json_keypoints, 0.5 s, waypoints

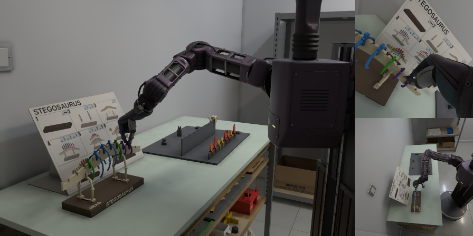R 556 -175 149, 4 -2 -100, 90 -44 4, 0, tips 12 31 105, 14 47 106, 5 37 54, -9 35 48, -18 35 44. Base. Camera 342 908 474, 4 -97 -22, -100 -4 0
{"arm": {"points": [551.3, -172.5, 269.3, 546.9, -170.6, 148.9, 564.8, -179.4, 149.8], "thumb": [12.2, 31.2, 104.8], "index": [13.6, 47.0, 105.6], "middle": [5.3, 37.5, 53.9], "ring": [-8.6, 35.4, 48.0], "little": [-18.3, 34.6, 43.7]}, "base": [0.0, 0.0, 0.000]}

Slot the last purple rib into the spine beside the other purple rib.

{"arm": {"points": [551.3, -172.0, 264.4, 546.8, -170.1, 144.1, 565.1, -179.1, 145.0], "thumb": [12.9, 40.5, 101.9], "index": [15.3, 37.7, 102.8], "middle": [5.2, 37.5, 53.8], "ring": [-8.8, 35.2, 48.1], "little": [-17.8, 34.1, 44.1]}, "base": [0.0, -0.2, 0.000]}
